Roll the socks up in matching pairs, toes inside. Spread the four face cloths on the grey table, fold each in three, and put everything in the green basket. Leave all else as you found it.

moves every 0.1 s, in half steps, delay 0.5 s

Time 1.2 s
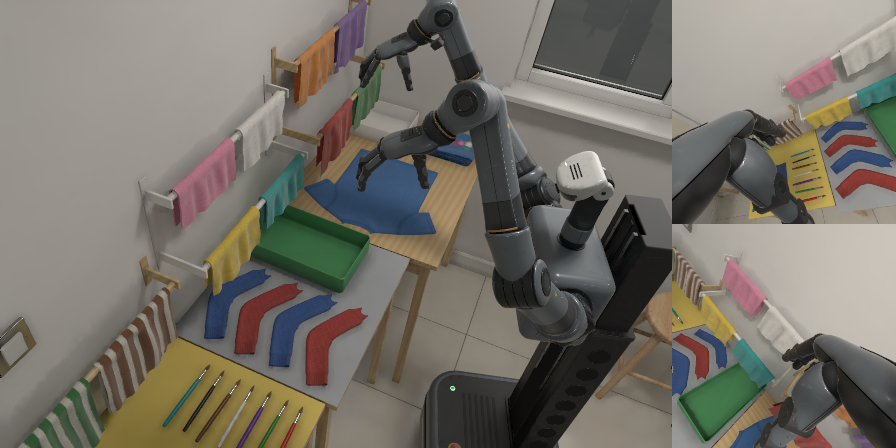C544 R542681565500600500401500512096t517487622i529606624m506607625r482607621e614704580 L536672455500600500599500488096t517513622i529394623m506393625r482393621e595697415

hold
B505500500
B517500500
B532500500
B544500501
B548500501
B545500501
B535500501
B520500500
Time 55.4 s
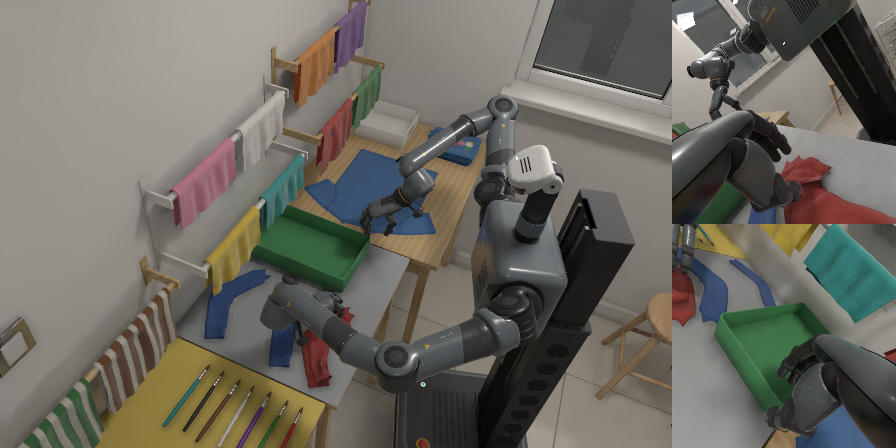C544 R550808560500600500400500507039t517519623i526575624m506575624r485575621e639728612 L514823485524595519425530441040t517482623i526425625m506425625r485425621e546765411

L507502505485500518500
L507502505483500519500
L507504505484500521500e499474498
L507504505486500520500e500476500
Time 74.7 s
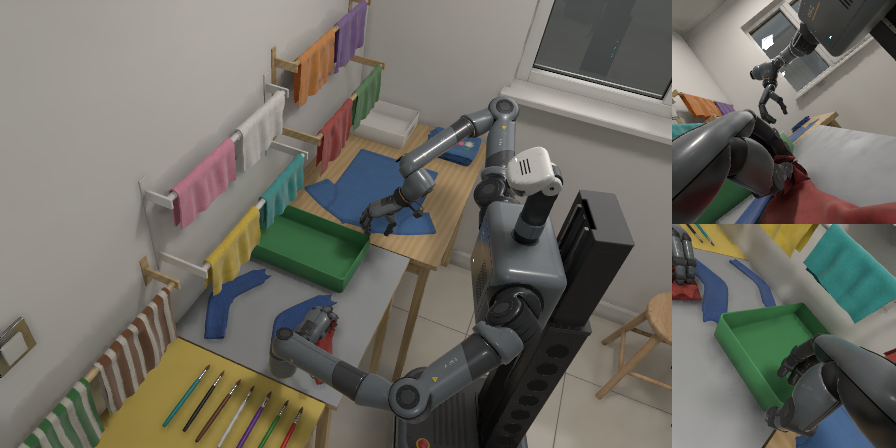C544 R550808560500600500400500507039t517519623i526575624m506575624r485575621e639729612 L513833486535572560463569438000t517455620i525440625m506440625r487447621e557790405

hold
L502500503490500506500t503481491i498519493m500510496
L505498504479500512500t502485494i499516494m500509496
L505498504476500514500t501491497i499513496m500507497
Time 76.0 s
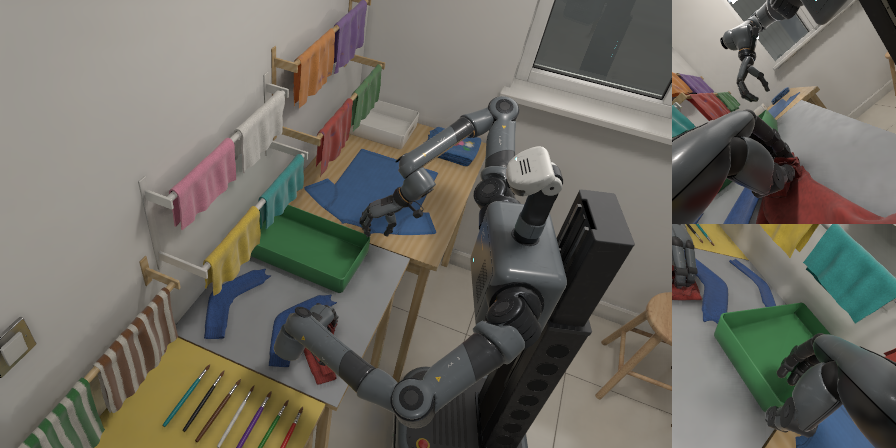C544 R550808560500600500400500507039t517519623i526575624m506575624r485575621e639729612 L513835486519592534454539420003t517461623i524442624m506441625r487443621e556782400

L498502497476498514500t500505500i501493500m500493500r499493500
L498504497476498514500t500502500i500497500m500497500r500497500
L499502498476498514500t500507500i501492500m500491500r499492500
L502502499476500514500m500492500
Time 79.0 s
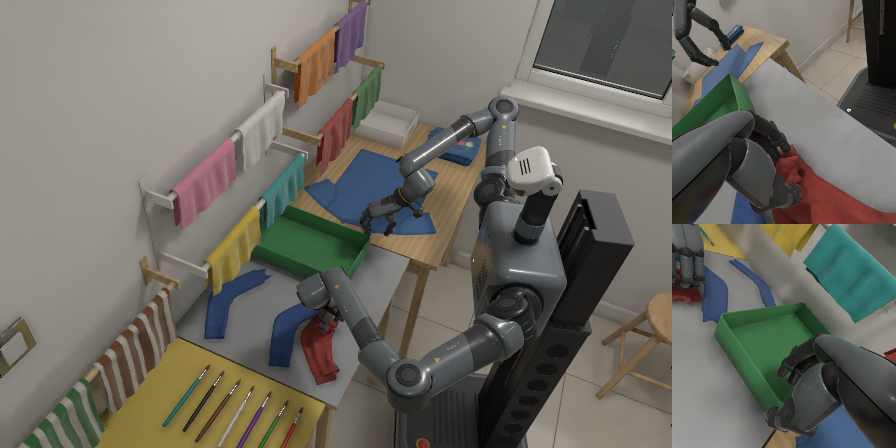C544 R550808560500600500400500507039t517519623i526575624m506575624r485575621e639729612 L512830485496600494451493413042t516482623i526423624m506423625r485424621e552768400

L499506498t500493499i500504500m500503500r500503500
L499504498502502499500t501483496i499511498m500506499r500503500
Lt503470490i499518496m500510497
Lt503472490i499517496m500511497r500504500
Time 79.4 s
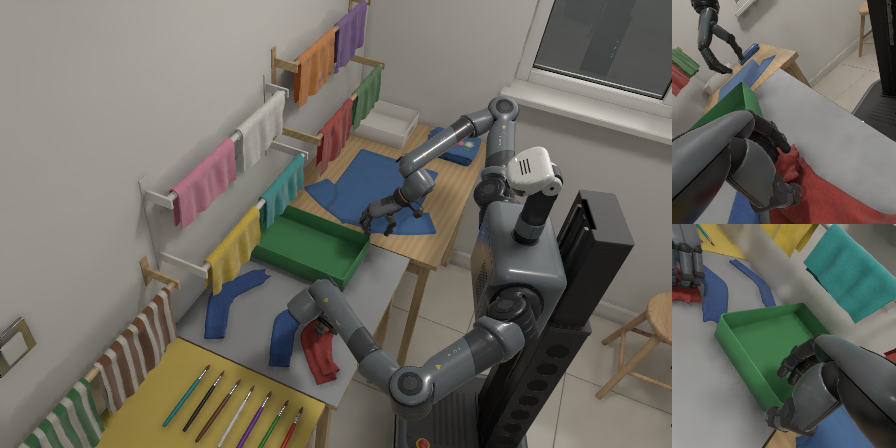C544 R550808560500600500400500507039t517519623i526575624m506575624r485575621e639729612 L511831485501600503452503413040t517481623i526424624m506425625r485426621e553771399

Lt502481493i499512497m500509498r500505500
L500498500500502500500i499510498m500507499r501506500
Lt501488495i499511497m500507499r500505500
L500500500t501487494i499513496m500508498r500505500
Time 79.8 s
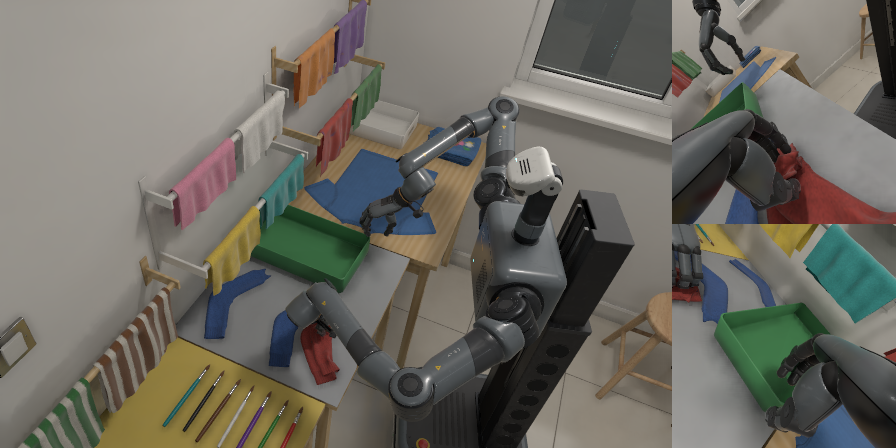C544 R550808560500600500400500507039t517519623i526575624m506575624r485575621e639729612 L511832485502600505451506413014t518463620i525435623m506431623r485430621e554772399

L502500499500502500500t502485493i499514495m500508498r500504500
Lm500508498r500504500
L500500500t502484493i499515495
Lt502483492m500508497r500502500
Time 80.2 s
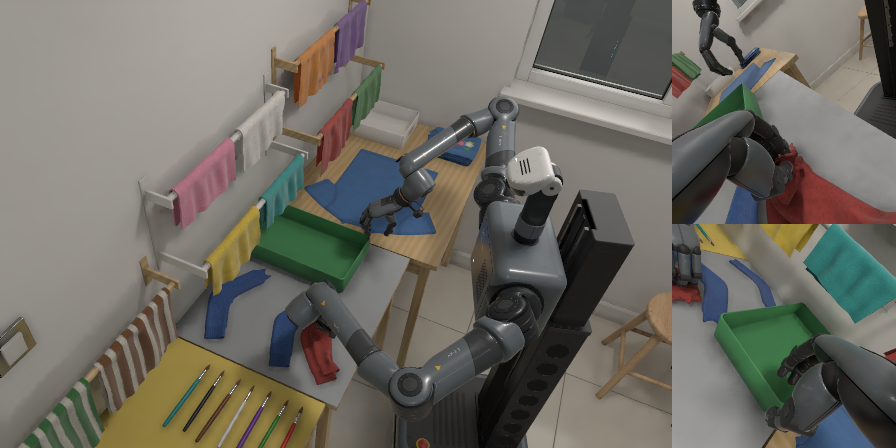C544 R550808560500600500400500507039t517519623i526575624m506575624r485575621e639729612 L511832485503600505450506413000t519455618i525439623m506437622r486436621e553772399

L500500500500502500500i499516494m500509497r500502500
Lt502482492i499517494r500502500
hold
L501496502498496501500m500510496r500502500
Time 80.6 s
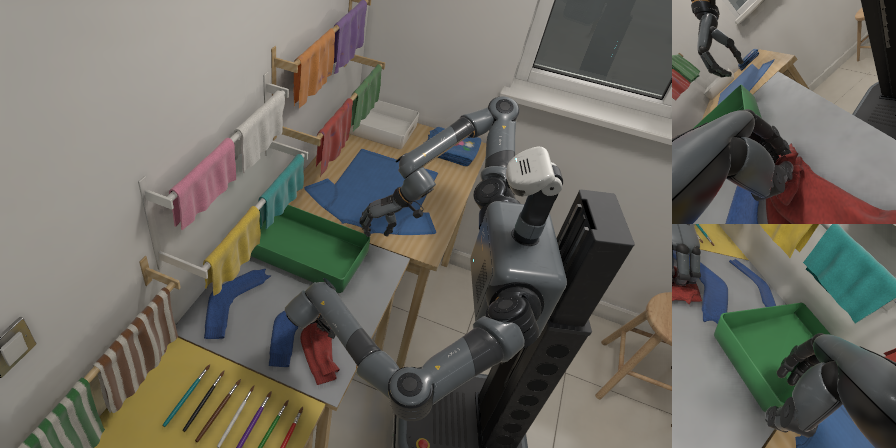C544 R550808560500600500400500507039t517519623i526575624m506575624r485575621e639729612 L512832485503600505449506414000t519455618i525439623m506439624r486441621e553772399

L501490502497492502500t502481491i499518493
L503484501497492502500
L504480502497492502500r500501500e499480494
L504476502497492502500t502480490i498519493m500511496
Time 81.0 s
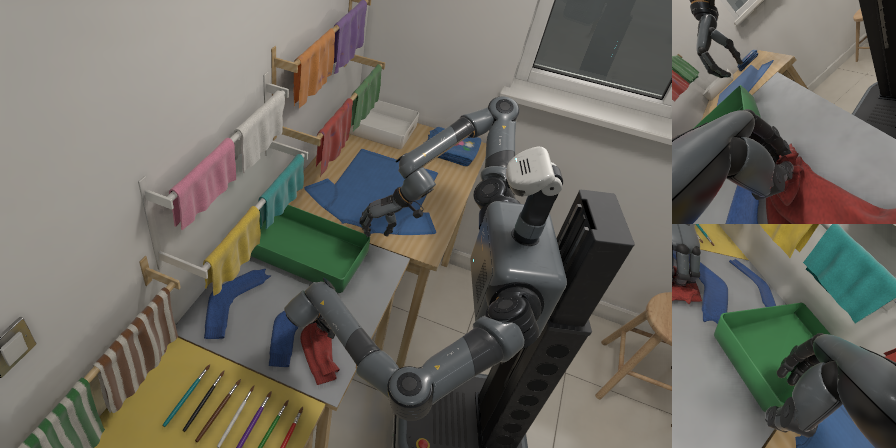C544 R550808560500600500400500507039t517519623i526575624m506575624r485575621e639729612 L512832485503600505449506414000t519455619i525439624m506439624r487443621e553772399

L505474504497492502500
L505474504497492502500r500501500
L503476505498492501500t502479489i498519492m500511495
L503480505500488500500r500501500
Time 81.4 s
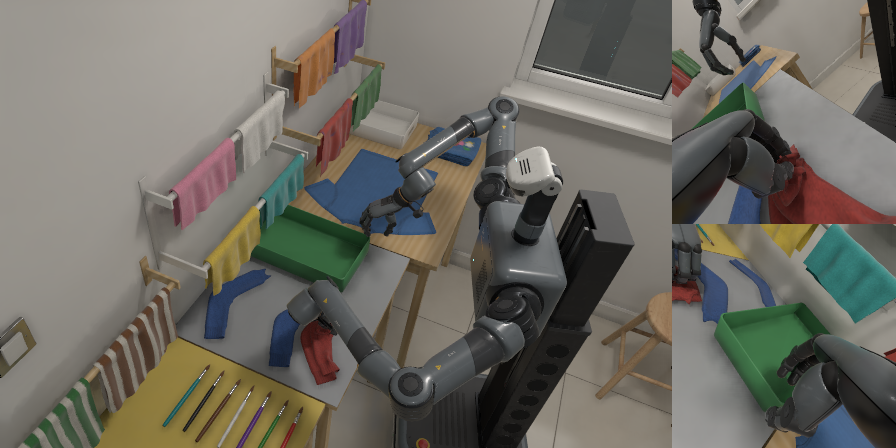C544 R550808560500600500400500507039t517519623i526575624m506575624r485575621e639729612 L512829485501600502454503411000t519455620i525439624m506439624r487445621e554769398

L503482505500484500500r500501500
L506482506500484500500
L507482508500484500500
L507484508500484500500
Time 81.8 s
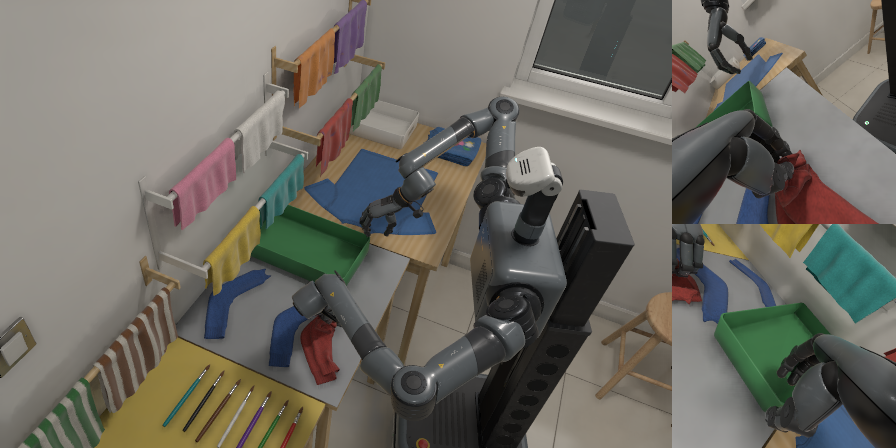C544 R550808560500600500400500507039t517519623i526575624m506575624r485575621e639729612 L513823486499600500459500409000t519455620i525439625m506440625r487446621e554766396

L507484508500484500500
L506484510500482500500
L505484509500484500500i498519492
L503490505
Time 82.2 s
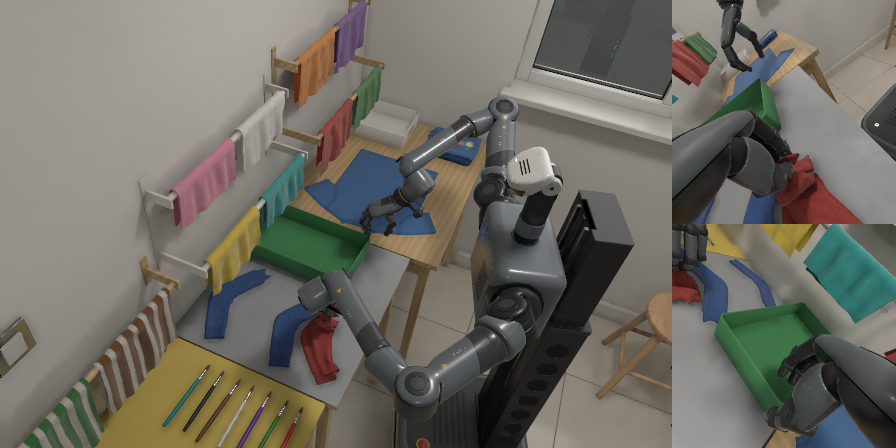C544 R550808560500600500400500507039t517519623i526575624m506575624r485575621e639729612 L514820487499600500469500405000t518455620i525439625m506440625r487446621e555764394

L503498501500498500500
L501500502
L500500500
hold
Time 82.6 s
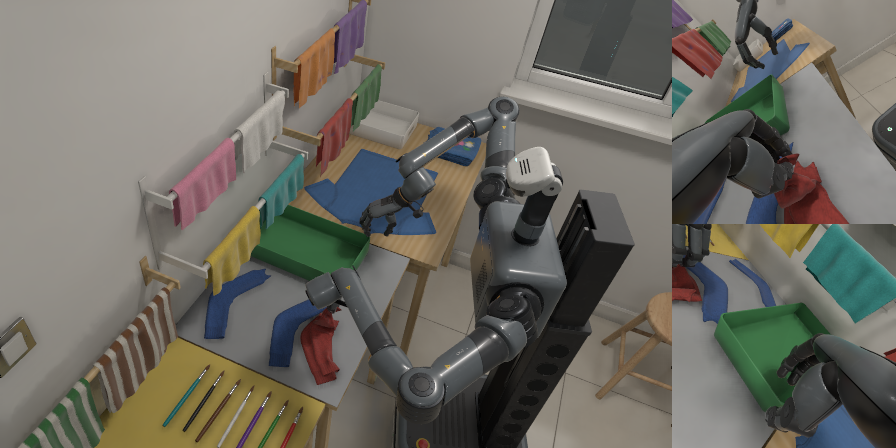C544 R550808560500600500400500507039t517519623i526575624m506575624r485575621e639729612 L515816489499600500482500402000t518455620i525439625m506440625r487447621e556762392

hold
R495502471499490503500r500499500 L490506475504500500500
R490502443499480505500t500504500i500498500m500499500r500498500 L482510453511500498500e526500469
R488504431500474507500t500502500m500498500 L479512443512498497500e529500467
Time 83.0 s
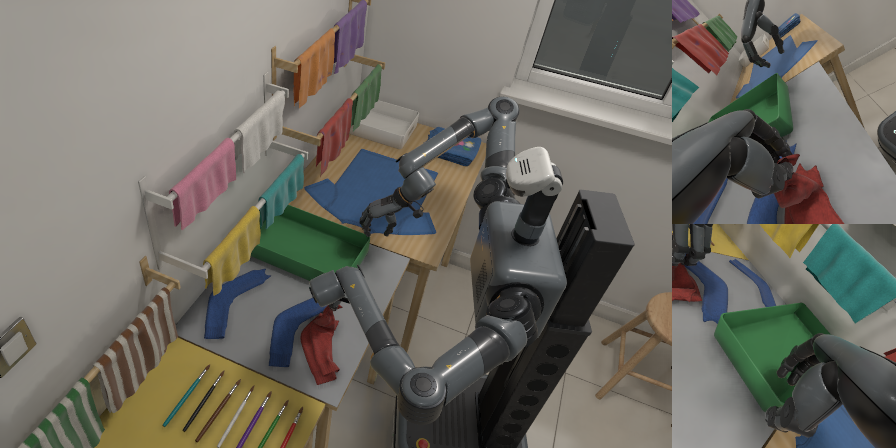C544 R550808560500600500400500507039t517519623i526575624m506575624r485575621e639729612 L515816490499600500485500401000t518455620i525440625m506440625r487447621e556762392

R487504434500474507500t500505500i500498500m500499500r500498500 L479510443511500498500e524502474
R484506437500474507500t500511498i500494499m500497499 L481512444511500498500
R484508440498474508500t500499500i500501500m500500501r500498500 L481512447511500498500
R482508441497476506500t500503499i500498500m500498500 L480512445511500498500
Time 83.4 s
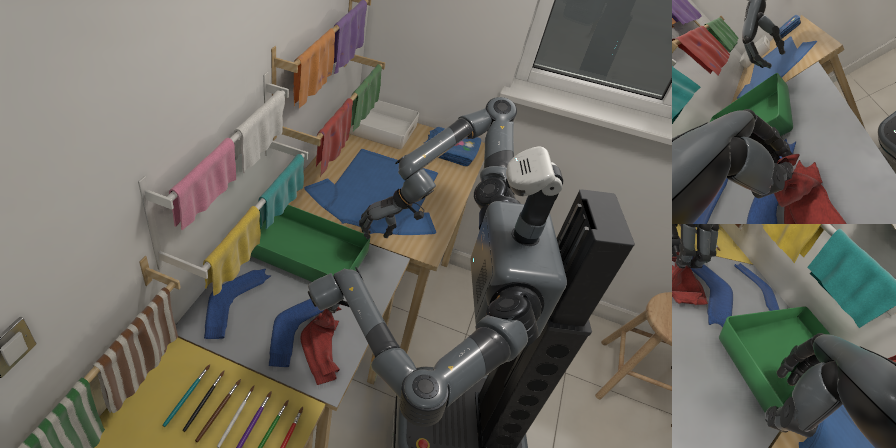C544 R549809552497600499400497497037t517520623i526574624m506575624r485574621e635731614 L513817483500600505485505401000t518455620i525440625m506440625r487447621e559762389

R480510442497476506500t500496501i500500501m500499501 L482510448511500498500
R479510443498474508500t500500501i500499500m500499500r500499500 L489506469
R480510445500474507500t500507499i500497499m500498499r500498500
R475512445499478505500t500501500i500499500m500499500 L500500500499500498500
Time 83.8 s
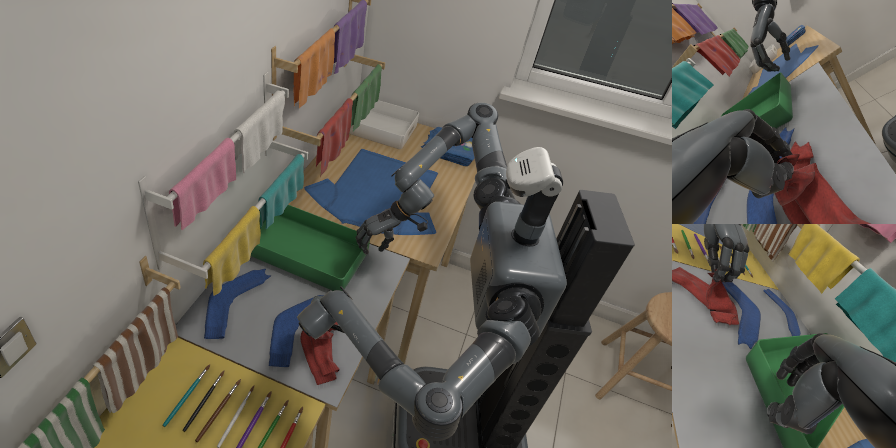C544 R545810538492600497403492477030t517526623i526571624m506573624r485572621e623739616 L508819471501599513485513402000t518455620i525439625m506440625r487447621e565763383

R470516444499480503500t500505499i500496500m500498500
R464518442498482501500t500496501i500501501e430540478
R460520440498482501500t500501500i500501500m500499500r500499500e431534473
R459524441498480501500t500505499i500498499m500498499e434536466
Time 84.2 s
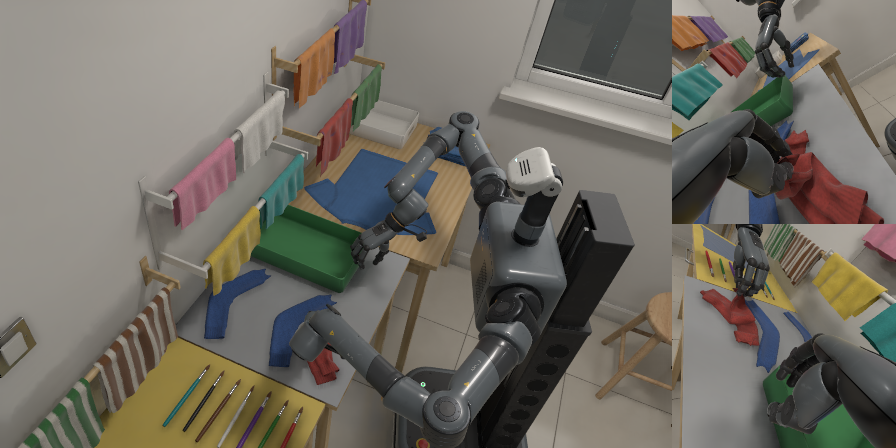C544 R540812526488599495410487459026t517527623i526570624m506571624r485570621e611748616 L507820466502599517485517403000t518455620i525439625m506440625r487447621e567764381

R458526443498482501500t500499500i500499500m500501500r500498500
R457526446499482503500t500502500i500497500m500499500r500499500
R459528450499482503500t500497501i500501501r500499500
R463528457498482501500t500501500i500499500m500500501
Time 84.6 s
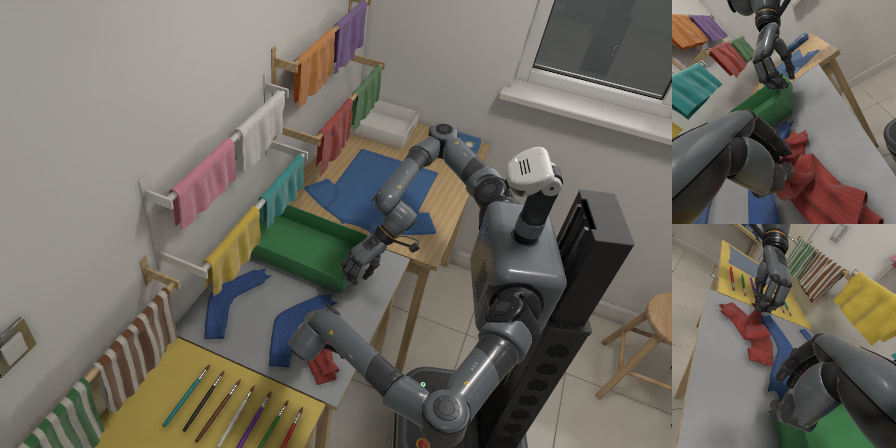C544 R532817512488599492417486446026t517527623i526570625m506570624r485569621e595757611 L507821466502599517485517403000t518455620i525439625m506440625r487447621e567764381

R469526467498482501500t500506499i500497500m500498500r500499500
R475524477499482503500t500499500i500499500m500499500
R482522485498482501500t500503499i500497499m500498499
R491520492500488500500t500496501i500501500m500498500
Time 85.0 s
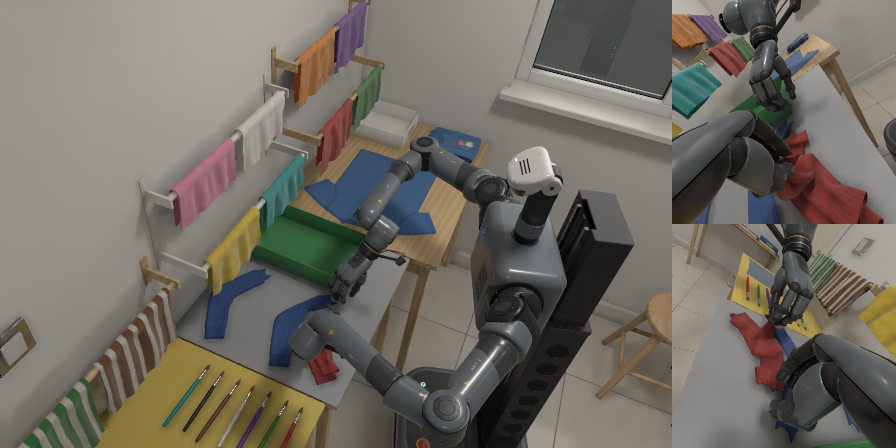C544 R523823500489599490425485435023t517529623i525568625m506569624r486568621e583765603 L507821466502599517485517403000t518455620i525439625m506440625r487447621e567764381

R495522496
R496520498500498500500i500501501
R497518499
R499518498502498499500
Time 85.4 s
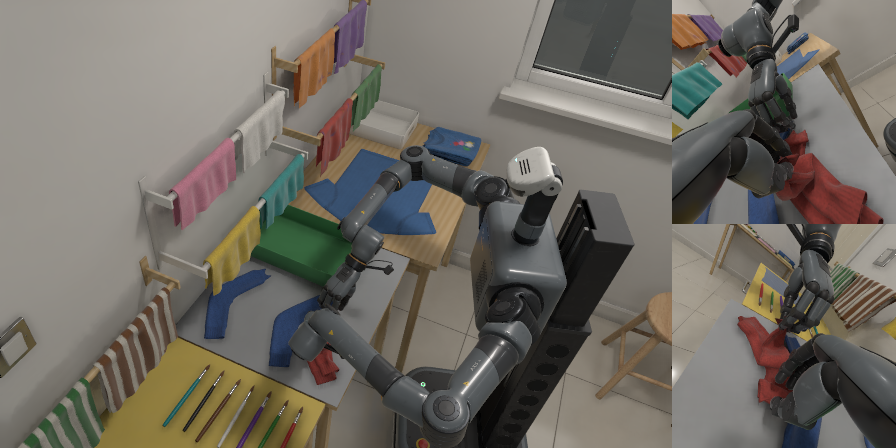C544 R518827496490599489434485426020t517530623i525566624m506568624r486567621e577768597 L507821466502599517485517403000t518455620i525439625m506440625r487447621e567764381

R499518498
R499518498
R498516501502500499500
hold
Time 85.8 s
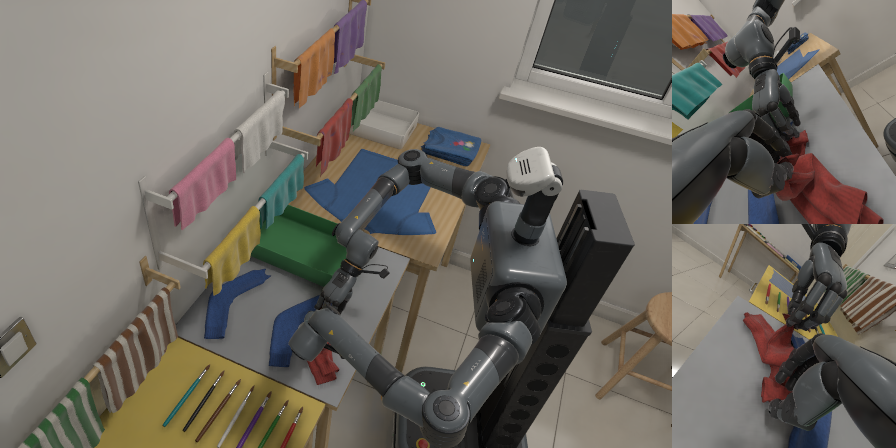C544 R517832495491599489436485425022t517528624i525566625m506566624r486567621e576771596 L507821466502599517485517403000t518455620i525439625m506440625r487447621e567764381

R500502500
hold
hold
R504502502498498501500t500502500i500498500r500495500e503494505
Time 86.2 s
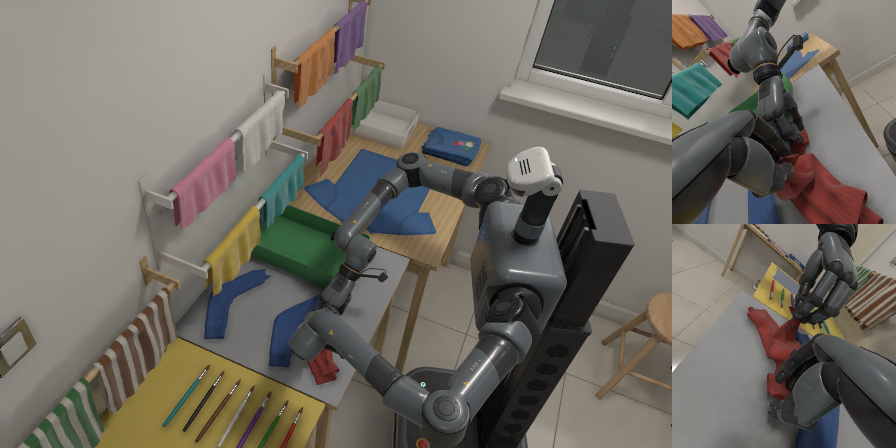C544 R517836495492599490437487424021t517528624i525566625m506566624r486567621e576772595 L507821466502599517485517403000t518455620i525439625m506440625r487447621e567764381

R506502506497498502500t500507499i500495499m500498500r501493500e506490510
R507502508495500503500t501515496i499490497m500496499
R504502507495500503500t502518494i499489496m500494498r500496500
R503500505497500502500t503523490i499486495m500492497r500497500
R503500505498500504500t503520490i499488495m500492497
R503500505496500505500t503519491i499487495e507494508
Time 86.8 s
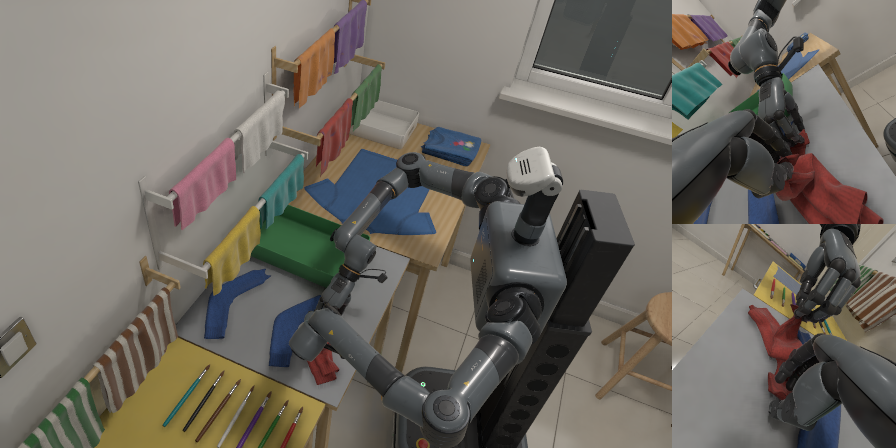C544 R517836495491599489437486423020t517529623i525565625m506566624r486565621e576771596 L507821466502599517485517403000t518455620i525439625m506440625r487447621e567764381

R505500504495500503500i499486495r500499500
R505500504497500502500t503518492i499485495m500495499r500498500
R504502502497498502500t503519491i499484494
R501502502495498503500i499483493m500494498r500498500
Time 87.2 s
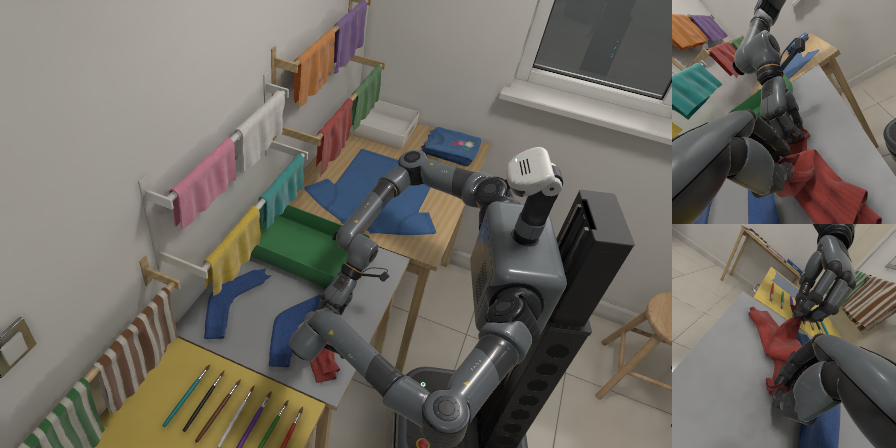C544 R518836496488598486438482424000t517544619i525558623m506559622r486558621e578771598 L507821466502599517485517403000t518455620i525439625m506440625r487447621e567764381

R501502502495500503500t503520490m500493498r500498500
R501500502i499482493
hold
R503498501503504498500t503521490m500493497r500498500e494488497
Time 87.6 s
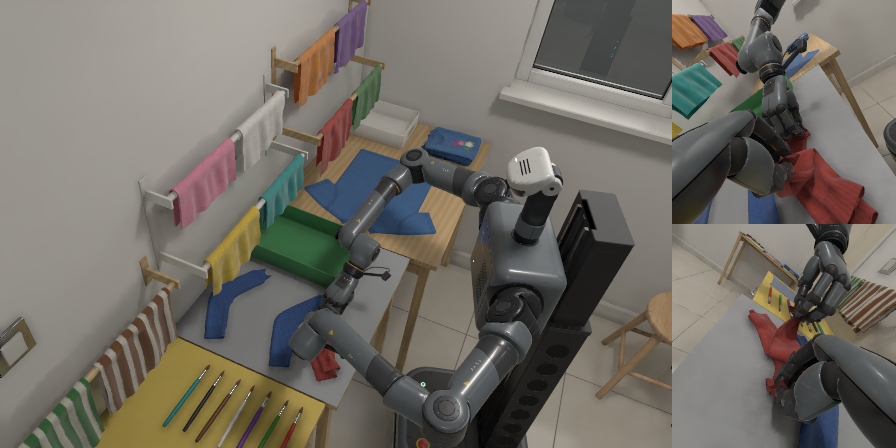C544 R519836497486598483438478424000t517545619i525558624m506558623r487557621e580771599 L507821466502599517485517403000t518455620i525439625m506440625r487447621e567764381

R504496502505506497500i499482492m500493497e494486497
R506494506505508497500t504522489e495482499
R509492508504508495500i498481492m500492497r500499500e496478500
R511488512506508494500e504486507
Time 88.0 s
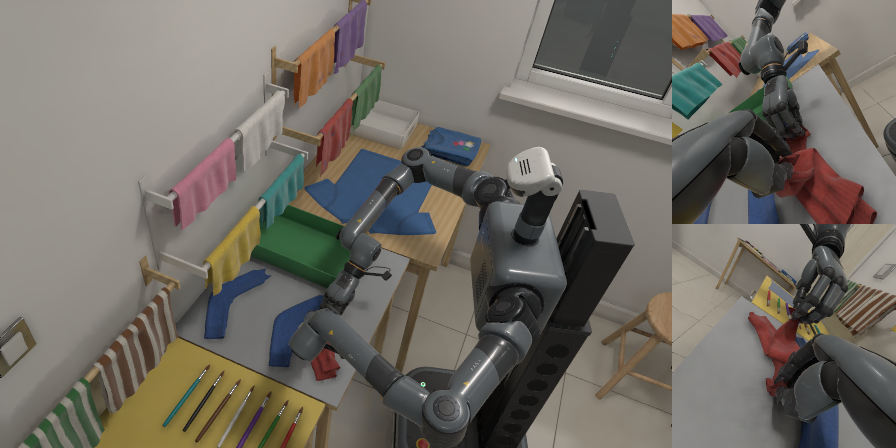C544 R519836497485597480439475425000t517545620i524558624m506557623r487555621e580771600 L507821466502599517485517403000t518455620i525439625m506440625r487447621e567764381

R511488512505508497500e507490508
R508494507503504498500t504523489r500499500e502492503
Rm500492496e500500500
Rt504523488i498481492
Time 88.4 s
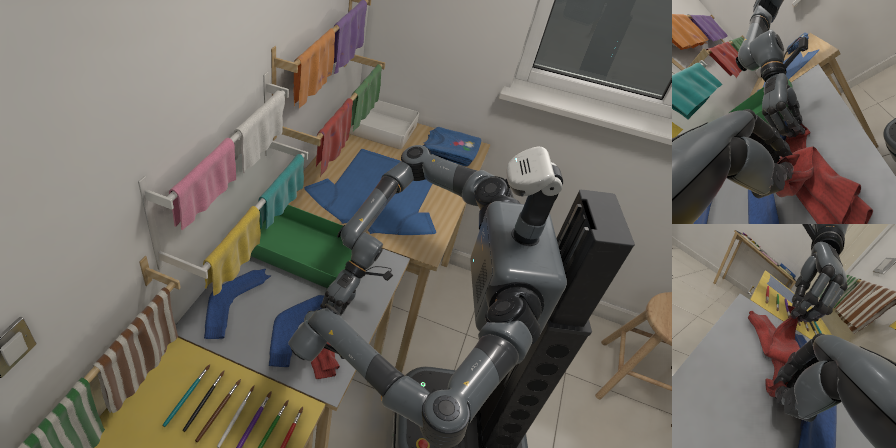C544 R520835498486598484435479427000t517545620i524558624m506557624r487553621e579767600 L507821466502599517485517403000t518455620i525439625m506440625r487447621e567764381

Rt504523488i498480492m500491496r500499500
R501498502
hold
Rt504524487i498479491m500490496r500499500
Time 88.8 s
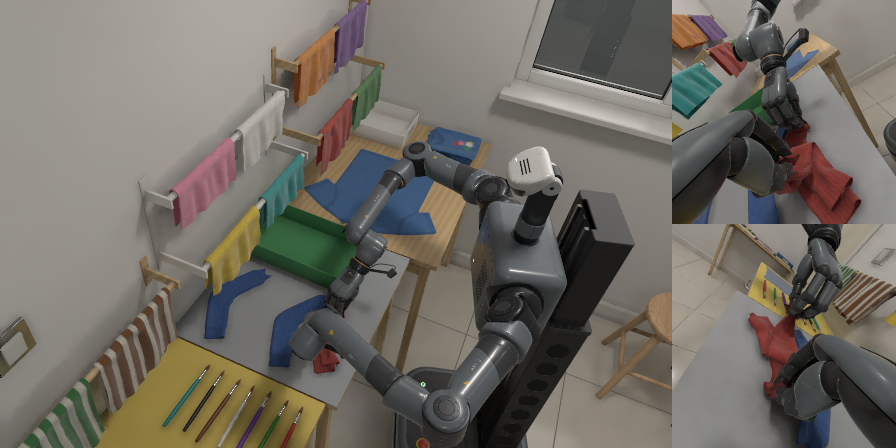C544 R522834500488598488432483429000t517545621i524558625m506557624r487552621e580765601 L507821466502599517485517403000t518455620i525439625m506440625r487447621e567764381

hold
hold
R499492498t504525487r500499500
R501482497498502501500
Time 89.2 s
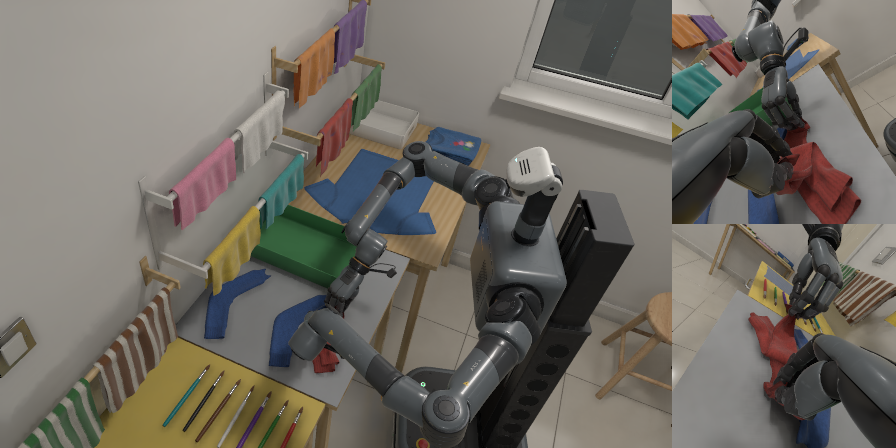C544 R522833500488598488432483429000t517545621i524557625m506557624r487551621e580765601 L507821466502599517485517403000t518455620i525439625m506440625r487447621e567764381

R502476496497502502500
R502474496497502502500
R501474495498502504500
R500474496
R500472496497500502500
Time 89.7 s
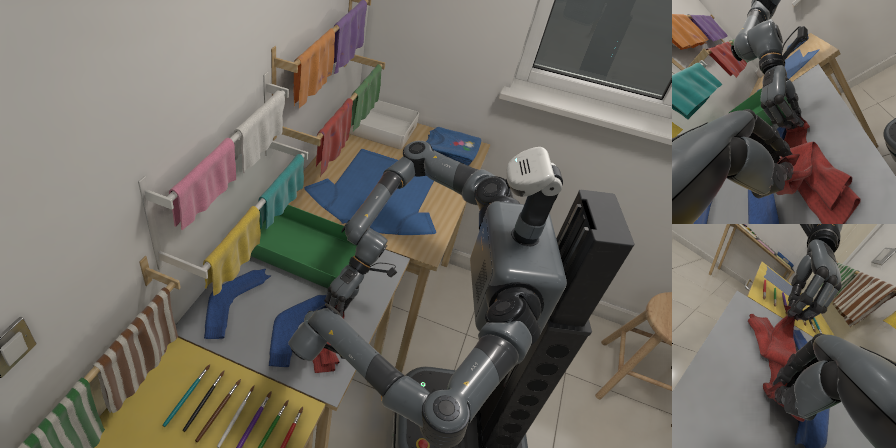C544 R522831500487598487431482430000t517545621i524557625m506556624r487550621e581765601 L507821466502599517485517403000t518455620i525439625m506440625r487447621e567764381

R500472496497500502500
R501474497498502504500
R502474496498502504500
R501474495497502502500
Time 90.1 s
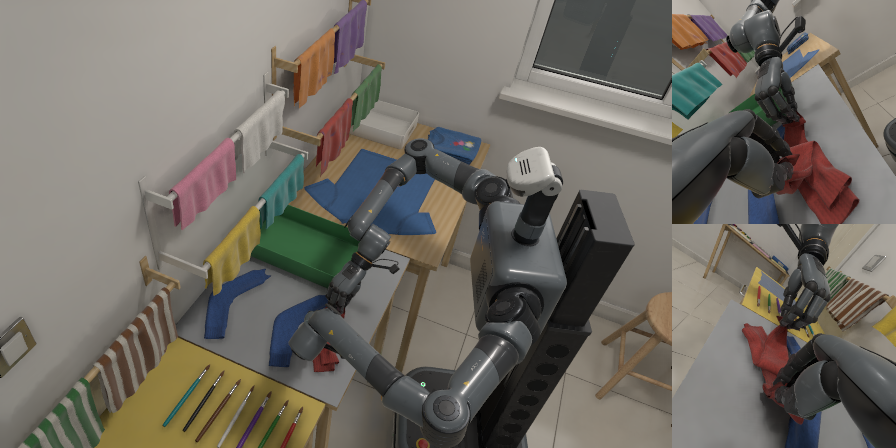C544 R522825499485598485431479431000t517545621i524557625m506556624r487550621e581763602 L507821466502599517485517403000t518455620i525439625m506440625r487447621e567764381

R500474496497502502500
R501480497
hold
hold
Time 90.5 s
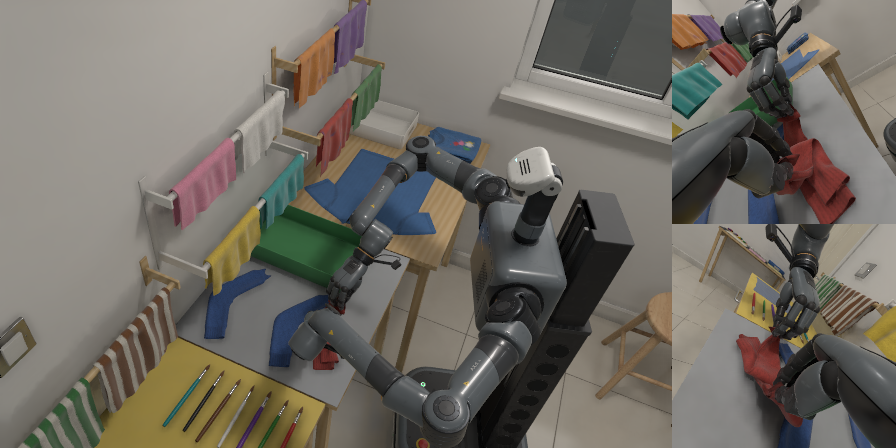C544 R522820498483597483431476432000t517545621i524557625m506556624r487550621e582761603 L507821466502599517485517403000t518455620i525439625m506440625r487447621e567764381

hold
R501502502
R506516506502502499500
R513530511502504499500
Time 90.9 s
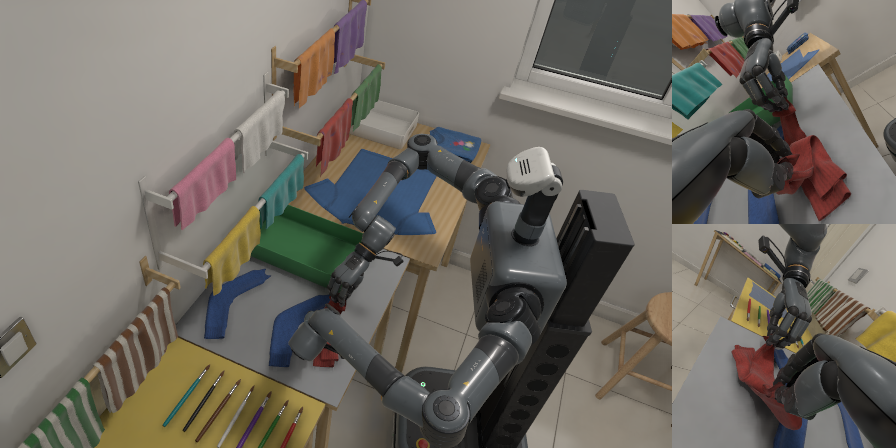C544 R523816497482597482430474433000t517545621i524557625m506556624r487550621e582760603 L507821466502599517485517403000t518455620i525439625m506440625r487447621e567764381

R516534512501504497500
R514532513502504496500
R516530512503504498500
R515530510503506498500
R513528511
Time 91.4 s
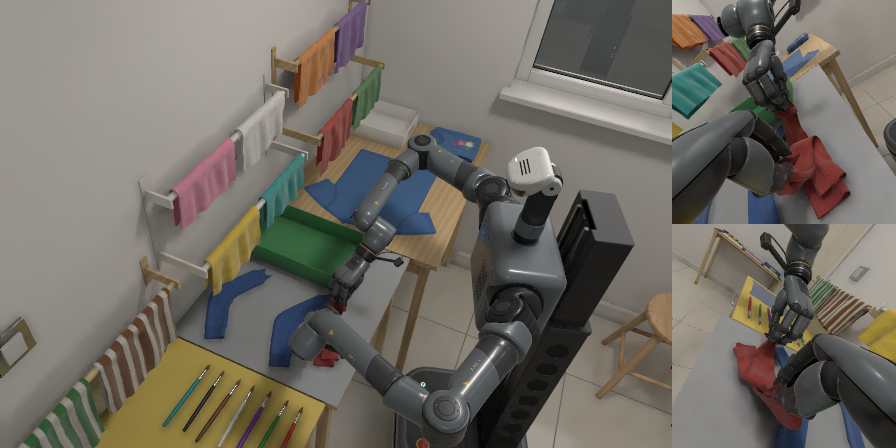C544 R524820499482597483429475434000t517545621i524557625m506556624r487550621e583761604 L507821466502599517485517403000t518455620i525439625m506440625r487447621e567764381

R515526510502504496500
R515524510502504496500
R517524509502504499500
R518524511502504499500
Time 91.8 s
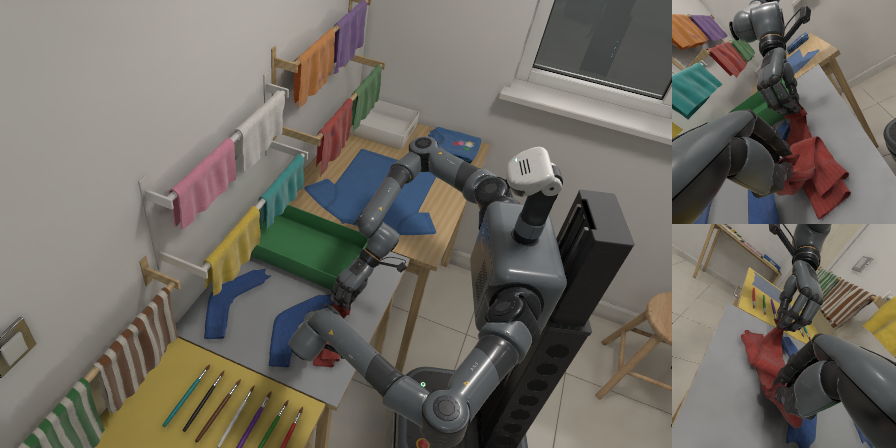C544 R527827502484598486426478436000t517545621i524557625m506556624r487550621e585764605 L507821466502599517485517403000t518455620i525439625m506440625r487447621e567764381

R517522509502504496500
R513516506
R509512504503502498500
R504506502503502498500t503517492i499484494m500493497r500502500
